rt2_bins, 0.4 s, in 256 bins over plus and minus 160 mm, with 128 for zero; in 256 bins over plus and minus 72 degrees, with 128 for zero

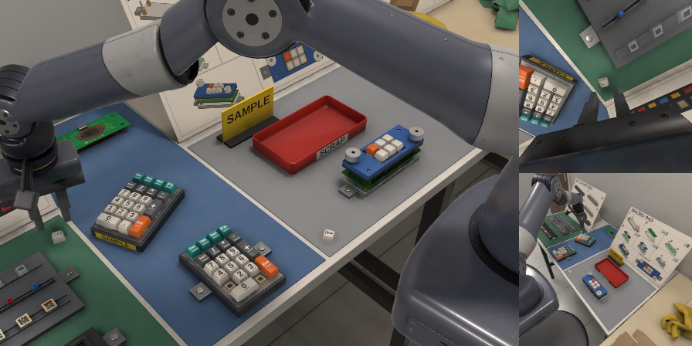R 633 330 840, 11 -5 -99, 37 93 0, 28. Base. Camera -10 604 1477, 49 -57 -66, -76 -65 0

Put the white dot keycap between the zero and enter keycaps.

0 128 129 117 128 128 128 204 128 128 128
